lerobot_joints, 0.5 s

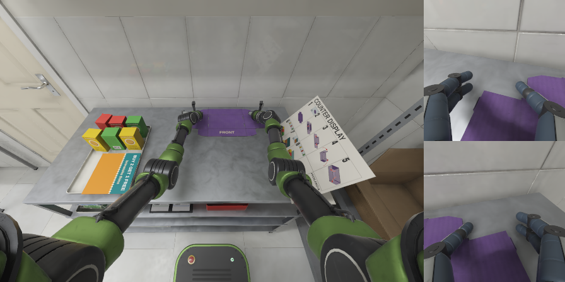R joints 8 45 42 45 -40 48, 909 -320 861, 80 -34 -49, -29 -94 17, 74, tips 0 -46 145, 12 45 147, -12 45 147. L joints -8 45 43 25 -30 72, 907 139 861, 80 35 -49, 30 -94 -18, 74, tips 0 46 145, 12 -45 146, -12 -45 146. Torso joints 534. Base. Head 0 50. Camera 111 -1 1535, 64 0 -77, 0 -100 0
{"right_j1.pos": 8.1, "right_j2.pos": 45.1, "right_j3.pos": 42.4, "right_j4.pos": 45.0, "right_j5.pos": -40.1, "right_j6.pos": 48.1, "right_grip.pos": 59, "right_thumb_x.pos": 0.0, "right_thumb_y.pos": -46.0, "right_thumb_z.pos": 145.5, "right_index_x.pos": 11.5, "right_index_y.pos": 45.2, "right_index_z.pos": 146.7, "right_middle_x.pos": -11.5, "right_middle_y.pos": 44.9, "right_middle_z.pos": 146.8, "left_j1.pos": -8.4, "left_j2.pos": 44.7, "left_j3.pos": 43.2, "left_j4.pos": 25.5, "left_j5.pos": -30.4, "left_j6.pos": 72.3, "left_grip.pos": 59, "left_thumb_x.pos": 0.0, "left_thumb_y.pos": 46.1, "left_thumb_z.pos": 145.2, "left_index_x.pos": 11.5, "left_index_y.pos": -45.2, "left_index_z.pos": 146.5, "left_middle_x.pos": -11.5, "left_middle_y.pos": -45.2, "left_middle_z.pos": 146.5, "t1.pos": 533.8, "forward.pos": 0.0, "left.pos": 0.0, "turn_left.pos": 0.0, "pan.pos": 0.0, "tilt.pos": 50.4}

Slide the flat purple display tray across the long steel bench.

{"right_j1.pos": 8.1, "right_j2.pos": 45.0, "right_j3.pos": 42.0, "right_j4.pos": 44.8, "right_j5.pos": -40.1, "right_j6.pos": 48.1, "right_grip.pos": 60, "right_thumb_x.pos": 0.0, "right_thumb_y.pos": -47.6, "right_thumb_z.pos": 145.4, "right_index_x.pos": 11.5, "right_index_y.pos": 45.8, "right_index_z.pos": 146.6, "right_middle_x.pos": -11.5, "right_middle_y.pos": 45.2, "right_middle_z.pos": 146.8, "left_j1.pos": -8.6, "left_j2.pos": 44.7, "left_j3.pos": 42.5, "left_j4.pos": 25.2, "left_j5.pos": -30.3, "left_j6.pos": 72.5, "left_grip.pos": 60, "left_thumb_x.pos": 0.0, "left_thumb_y.pos": 47.6, "left_thumb_z.pos": 146.2, "left_index_x.pos": 11.5, "left_index_y.pos": -46.0, "left_index_z.pos": 146.7, "left_middle_x.pos": -11.5, "left_middle_y.pos": -46.0, "left_middle_z.pos": 146.7, "t1.pos": 533.1, "forward.pos": 0.0, "left.pos": -0.1, "turn_left.pos": 0.0, "pan.pos": -0.1, "tilt.pos": 50.4}
